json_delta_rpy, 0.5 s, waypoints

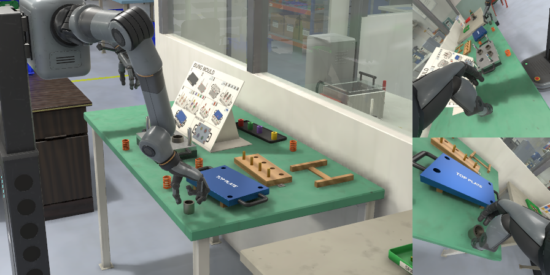R 319 -452 45, -1 1 -100, 98 -20 -1, 44, tips 17 16 124, 26 77 125, 6 77 125, -13 41 67. L 416 421 192, 0 0 -100, -27 96 0, 61, tips 17 -8 124, 27 -85 125, 6 -86 125, -13 -40 67. Base. Camera -330 -2001 828, 39 86 -33, 91 -42 -1

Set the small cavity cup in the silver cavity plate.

{"right": {"position": {"x": -0.6, "y": 0.1, "z": -11.4}, "rotation": {"roll": -0.1, "pitch": -0.1, "yaw": 0.0}, "grip": 0.29, "thumb": {"thumb_x": -0.2, "thumb_y": 7.5, "thumb_z": 0.0}, "index": {"index_x": -0.4, "index_y": -9.8, "index_z": 0.0}, "middle": {"middle_x": 0.0, "middle_y": -9.8, "middle_z": 0.0}, "ring": {"ring_x": 0.0, "ring_y": 0.0, "ring_z": 0.5}}, "left": {"position": {"x": 0.0, "y": 0.1, "z": -0.1}, "thumb": {"thumb_x": 0.1, "thumb_y": -0.1, "thumb_z": 0.0}, "index": {"index_x": 0.1, "index_y": -0.2, "index_z": 0.0}, "ring": {"ring_x": -0.1, "ring_y": -0.1, "ring_z": -0.5}}}
